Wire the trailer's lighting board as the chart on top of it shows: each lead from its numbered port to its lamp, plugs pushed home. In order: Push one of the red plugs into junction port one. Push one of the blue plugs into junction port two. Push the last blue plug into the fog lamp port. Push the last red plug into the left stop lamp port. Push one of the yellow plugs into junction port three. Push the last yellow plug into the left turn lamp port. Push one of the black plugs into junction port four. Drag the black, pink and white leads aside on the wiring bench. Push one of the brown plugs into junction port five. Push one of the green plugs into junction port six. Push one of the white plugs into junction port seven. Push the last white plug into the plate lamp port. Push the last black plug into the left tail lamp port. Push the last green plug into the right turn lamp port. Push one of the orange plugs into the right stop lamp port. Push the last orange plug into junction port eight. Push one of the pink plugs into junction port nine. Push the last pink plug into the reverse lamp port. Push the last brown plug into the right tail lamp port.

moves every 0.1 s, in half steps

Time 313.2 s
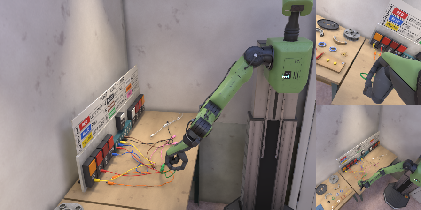C523 R515682500499599485405504532000t517537606i519550608m507544565r490543557e561648570

R500460500e500458500
R500458500e500458500
R502458501e500458500
R502458501e500458500
R500460500e500458500
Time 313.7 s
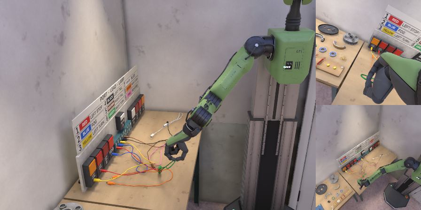C523 R515671500499599485405504532000t517537607i519550608m507544565r490543557e561636570

R500456500e501458498
R501456498e500458500
R500458500e500458500
R502458501e500458500
R502458501e500458500
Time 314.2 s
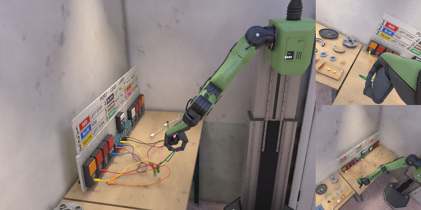C523 R515659500499599484405504531000t517537607i519550608m507544565r490543557e561624570

R500464500e502460501
R500474500e502466501
R502486501e502480501
hold
hold
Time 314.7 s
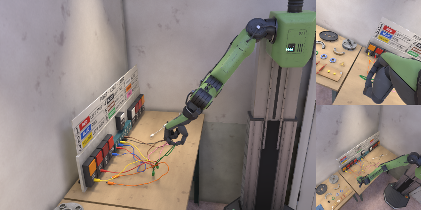C523 R515653500500599484405505531000t517537607i519550608m507544565r490543557e562617570

hold
hold
hold
hold
R503496499
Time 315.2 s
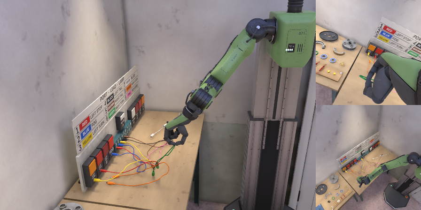C523 R515653500500599484405505531000t517537607i519550608m507544565r490543557e562617570

R507494497499498502500
R508494495499496502500
R510494495499494502500
R512492496499494502500
R511492497499494502500
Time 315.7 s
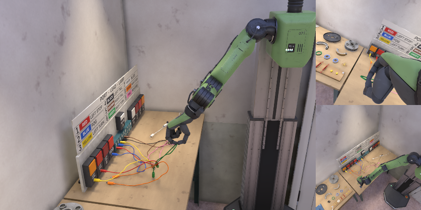C523 R517652499499599483404504528000t517537607i519550608m507544565r490543557e562618571

R509494496499496502500
R509494496497496501500
R510492495497494501500
R510492495499494502500
R510492495497496501500
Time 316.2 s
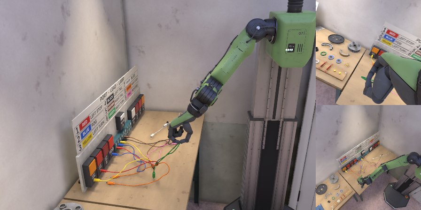C523 R520650498499598482403503523000t517537607i519550608m507544565r490543557e562618572

R509494496497496501500t501505498
R509494496499496502500t501505497i502493495m500501500
R509494496499494502500t501506497m500501499r500500499
R510494495499494502500t501507496i502492494
R509494496499496502500t501508496i502491494m500500499
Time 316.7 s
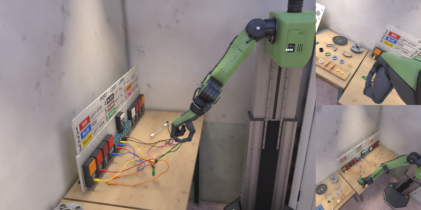C523 R522649497498598480402502518000t517537606i519550608m507545564r490543557e563619573

R510492495497496501500m500500499
R510492495497496501500r500501499
R509492496499496502500
R509494496499496502500
R510494495497496501500
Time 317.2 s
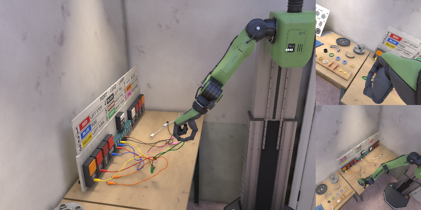C523 R524647496498598478401501514000t517537606i519550608m507545563r490544556e563620574

R510494495498496499500
R510492495500496500500
R512492496499496502500
R512492496497496501500
R509494496497496501500
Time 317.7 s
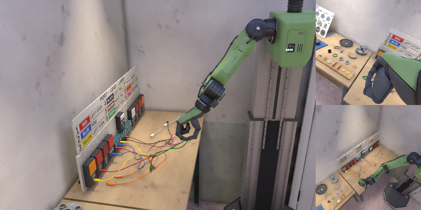C523 R527645495498597476401501511000t517537606i519550608m507545563r490544556e564620574

R509494496499496502500
R509494496499496502500
R510492495499496502500
R512492496500496500500
R512492496497496501500
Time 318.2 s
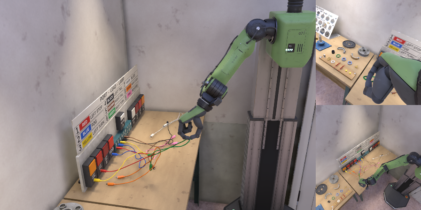C523 R529644494499597475400500507000t517537606i519550608m507545563r490544556e564621575

R510492495497496501500
R509492496
R510492495500496500500
R512492496497496501500
R512492496497496501500
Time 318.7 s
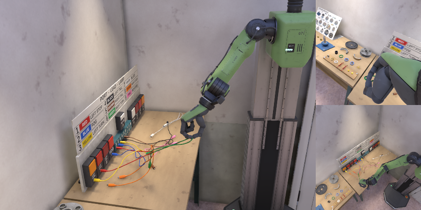C523 R532642493499596473400500503000t517537606i519550608m507545563r490544555e564621575

R497500501500502500500
R494502501
hold
hold
hold
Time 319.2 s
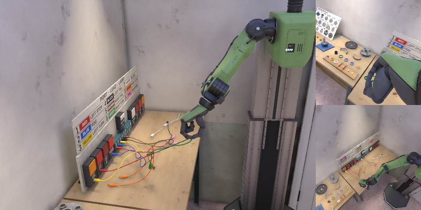C523 R531642493499596473400500504000t517537606i519550608m507545563r490544555e564621575

hold
hold
hold
hold
hold
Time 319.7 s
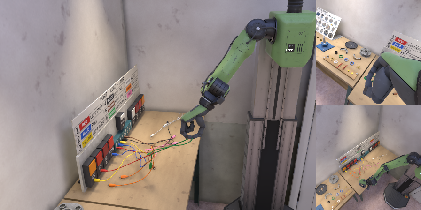C523 R531642493499596473400500504000t517537606i519550608m507545563r490544555e564621575

hold
R503496499500498500500
R506494499500496500500
R510492499499496502500
R511492497499494502500
